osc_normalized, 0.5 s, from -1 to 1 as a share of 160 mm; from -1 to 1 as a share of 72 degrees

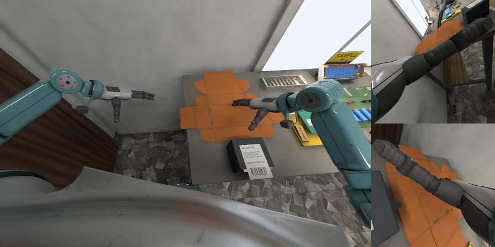R 476 -201 863, -9 -9 -99, 69 72 -12, 96, tips 122 1 31, 27 142 97, 4 154 102. L 415 300 871, -5 -13 -99, -69 72 -6, 96, tips 122 -2 33, 26 -144 96, 4 -154 102. Base. Camera 151 14 1303, 50 10 -86, 20 -98 0

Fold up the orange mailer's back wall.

[-0.015, -0.014, -0.259, -0.036, 0.036, 0.000, -1.00, -0.004, 0.000, -0.006, 0.000, 0.000, 0.000, 0.000, 0.000, 0.000, 0.009, 0.001, -0.011, -0.007, -0.001, -0.003, -1.00, 0.000, 0.000, 0.000, 0.000, 0.000, 0.000, 0.000, 0.000, 0.000, 0.000, 0.000, 0.000]
